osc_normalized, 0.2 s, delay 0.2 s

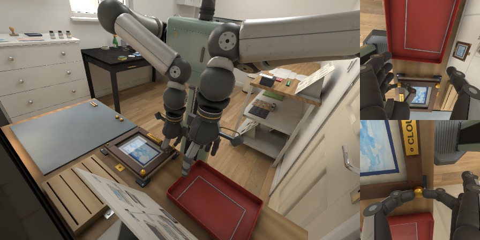R 371 131 42, -10 -1 -99, -99 -1 10, 12, tips 0 -18 128, 23 82 144, 0 12 130, -23 84 143. L 443 273 143, 1 0 -100, 100 1 1, 105, tips 0 62 145, 23 -60 147, 0 -61 146, -23 -60 147. Base. Camera 763 404 498, -69 -46 -56, -60 79 11

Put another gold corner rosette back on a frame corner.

[0.003, -0.003, -0.014, 0.000, 0.000, 0.000, 1.00, 0.000, 0.000, 0.000, 0.000, 0.000, 0.000, 0.000, 0.000, 0.000, 0.000, 0.000, 0.000, 0.000, 0.000, 0.000, 0.000, 0.000, 0.000, -0.67, 0.000, 0.000, 0.000, 0.000, 0.000, 0.000, 0.000, 0.000, 0.000, 0.000, 0.000, 0.000, 0.000, 0.000, 0.000]
